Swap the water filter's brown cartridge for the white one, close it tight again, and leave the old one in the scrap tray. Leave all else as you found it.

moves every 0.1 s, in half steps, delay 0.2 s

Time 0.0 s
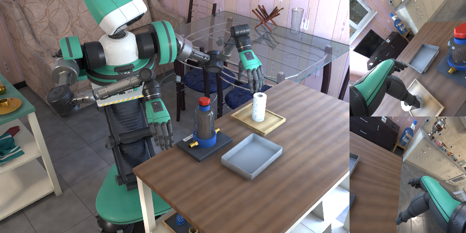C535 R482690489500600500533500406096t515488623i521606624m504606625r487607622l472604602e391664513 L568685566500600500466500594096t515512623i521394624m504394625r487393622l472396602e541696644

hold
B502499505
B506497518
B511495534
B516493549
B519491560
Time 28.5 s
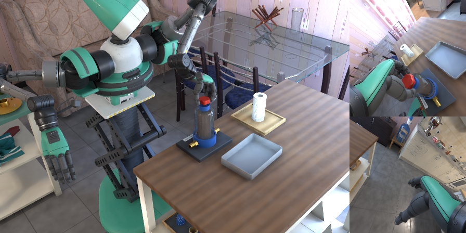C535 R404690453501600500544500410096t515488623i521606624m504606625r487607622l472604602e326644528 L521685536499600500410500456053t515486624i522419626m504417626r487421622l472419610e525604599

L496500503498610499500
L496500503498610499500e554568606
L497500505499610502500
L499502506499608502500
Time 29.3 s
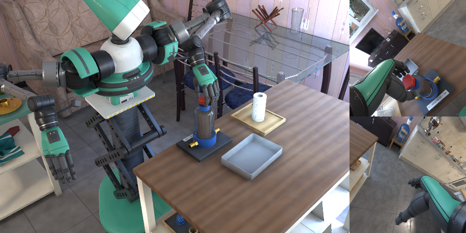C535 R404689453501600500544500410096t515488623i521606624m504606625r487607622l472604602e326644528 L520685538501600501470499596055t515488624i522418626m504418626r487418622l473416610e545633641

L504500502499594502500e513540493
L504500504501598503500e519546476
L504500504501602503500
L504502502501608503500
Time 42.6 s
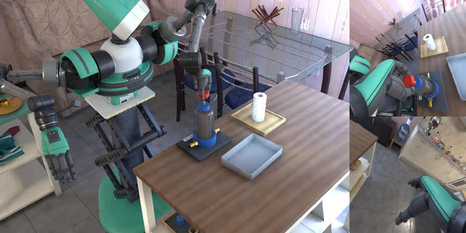C535 R404690453501600500544500410096t515488623i521606624m504606625r487607622l472604602e326644528 L520677535500600500459500409035t515477624i521428625m504426625r487432621l472431610e519605590

L469520469500530500500e480502474
L476522477500526500500
L482520482498522499500
L480526478497524501500t501476493i500514497
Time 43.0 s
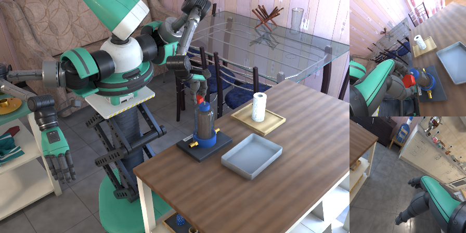C535 R404690453501600500544500410096t515488623i521606624m504606625r487607622l472604602e326644528 L514679528500600501442500419035t515477624i521428625m504426626r487432621l472431610e516606585

L475532474499530502500t501477493i500513497m500511497
L471540469500534500500
L471544469500536500500t501478494m500510497
L471544469500538500500t501476493m501511497
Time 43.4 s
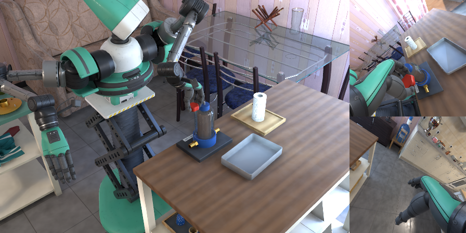C535 R404690453501600500544500410096t515488623i521606624m504606625r487607622l472604602e326644528 L509685523500600500427500432035t515477624i521428625m504426626r487432621l472431610e514608581

L471544469498538499500t502473491i499515496e481512475
L470544471498536499500t502470490i499517496m501513496e488518476
L472544472500536500500t502469489i499518495e508536475
L472546470500538500500e520548474
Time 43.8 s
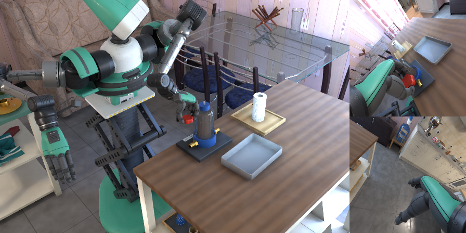C535 R404690453501600500544500410096t515488623i521606624m504606625r487607622l472604602e326644528 L502696516500600500409500458035t515477624i521428625m504425626r487432621l472431610e511613574

L472546470497538501500e522554475
L472548472497536501500t502471490i499517496e519556476
L473548473500536500500e521564477
L474546471500538500500t502473491i499516496m501512496e517562480
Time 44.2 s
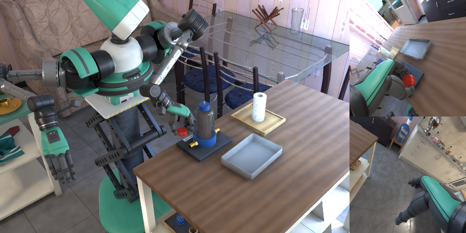C535 R404690453501600500544500410096t515488623i521606624m504606625r487607622l472604602e326644528 L497705510500600500402500481035t515476624i521428625m504425626r487432621l472431610e514621569

Re500500500 L474548471498538499500t501474492i499515496e515564483
L472548470498536499500t501475492e514568485
L472546472497536501500e513566488
L473548473499536502500i499514497e513566493
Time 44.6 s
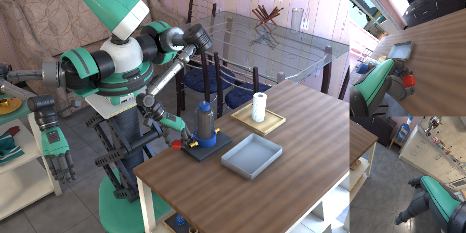C535 R404690453501600500544500410096t515488623i521606624m504606625r487607622l472604602e326644528 L491715504500600501400500509035t515476624i521428625m504425626r487432621l472431610e517634565

L477546475500536500500e508566493
L483540480498528499500e506554496
L488536487498520499500t502474492i500515496e504538500
L493538492e500538500
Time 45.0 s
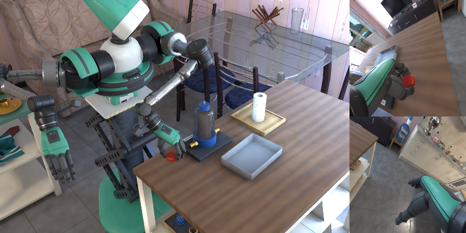C535 R404690453501600500544500410096t515488623i521606624m504606625r487607622l472604602e326644528 L485726498500600501406500535035t515477624i521428625m504425625r487432621l472431610e519649562

L496544496499504502500t501481495i499511497m500510497e498548499
L496540498t501482496i499510498e502546501
L500530500e503534504
L502516501t501480495
